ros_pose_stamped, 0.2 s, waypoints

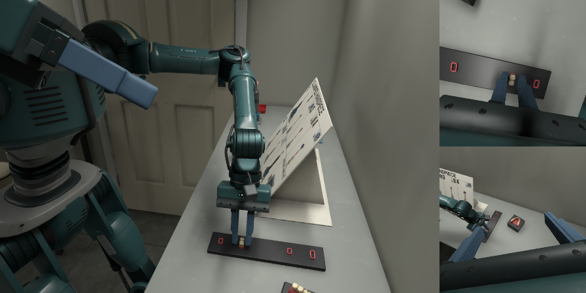R 412 -164 420, 71 43 -56, 62 -75 21, 110. L 461 60 31, 7 -29 -95, -98 -18 -2, 19. Base. Camera 603 -406 504, -34 82 -45, 93 38 -1
right_pose: {position: {x: 0.4122, y: -0.1643, z: 0.4204}, orientation: {x: -0.813, y: -0.345, z: -0.464, w: 0.068}}
right_gripper: {position: 0.1100}
left_pose: {position: {x: 0.4611, y: 0.0599, z: 0.0310}, orientation: {x: 0.759, y: -0.634, z: 0.120, w: 0.090}}
left_gripper: {position: 0.0188}
base: {forward: 0.0000, left: 0.0000, turn_left: 0.000}

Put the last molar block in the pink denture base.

left_pose: {position: {x: 0.4611, y: 0.0599, z: 0.0312}, orientation: {x: 0.759, y: -0.633, z: 0.120, w: 0.090}}
left_gripper: {position: 0.0000}
base: {forward: 0.0002, left: 0.0000, turn_left: 0.000}
